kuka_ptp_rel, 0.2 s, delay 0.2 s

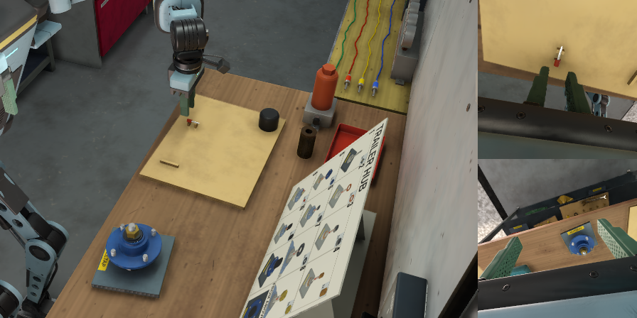R joints 150 42 -78 127 -47 100 -88, 285 -155 332, 0 0 -100, 0 100 0, 110. L joints 118 68 -99 119 88 -84 -124, 426 327 71, 0 0 -100, 7 -100 0, 25. Torso joints 423. Base. Camera 889 -693 992, -21 68 -70, 93 36 7

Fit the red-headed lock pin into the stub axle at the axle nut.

R: PTP_REL {A1 -0.07, A2 0.09, A3 -0.03, A4 -0.03, A5 -0.07, A6 0.04, A7 -0.12}
L: PTP_REL {A1 0.00, A2 -0.15, A3 0.01, A4 -0.15, A5 0.03, A6 -0.03, A7 0.00}
